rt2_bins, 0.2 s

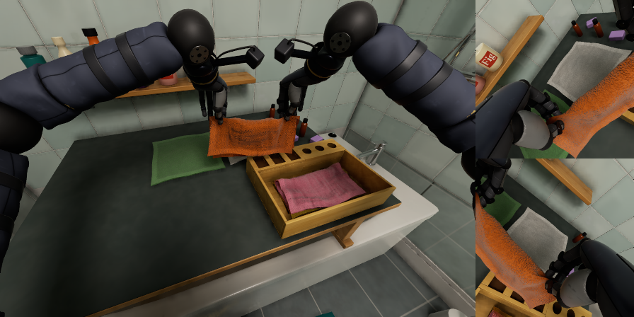R 580 -133 237, 0 0 -100, 96 28 0, 2, tips 16 43 123, 23 59 126, 4 60 125, -13 53 122, -28 54 109. L 576 49 227, -1 1 -100, -99 11 1, 0, tips 17 -44 122, 20 -62 126, 4 -58 125, -13 -54 121, -28 -55 109. Base. Head 0 40. Camera 135 0 462, 76 0 -64, 0 -100 0

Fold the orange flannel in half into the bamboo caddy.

0 123 111 129 128 128 136 255 128 128 128 128 128 128 128 128 128 128 128 128 128 128 128 117 111 128 128 128 136 255 128 128 128 128 128 128 128 128 128 128 128 128 128 128 128 128 128 128 128 128
